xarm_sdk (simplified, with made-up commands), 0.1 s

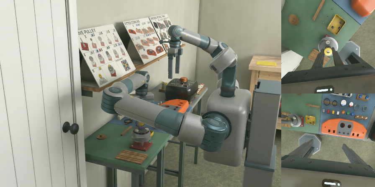R 432 -404 1154, 0 0 -100, 0 -100 0, 128. L 510 -79 946, 0 0 -100, -73 -68 0, 32. Camera -115 1371 1632, 38 -87 -31, -92 -40 0
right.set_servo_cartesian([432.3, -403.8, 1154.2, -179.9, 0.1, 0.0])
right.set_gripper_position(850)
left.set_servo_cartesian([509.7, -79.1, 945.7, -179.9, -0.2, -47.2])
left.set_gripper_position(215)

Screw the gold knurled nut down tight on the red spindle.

right.set_servo_cartesian([432.2, -403.7, 1154.5, -180.0, 0.1, 0.0])
left.set_servo_cartesian([508.1, -79.1, 944.8, -179.9, -0.1, -47.1])
left.set_gripper_position(314)
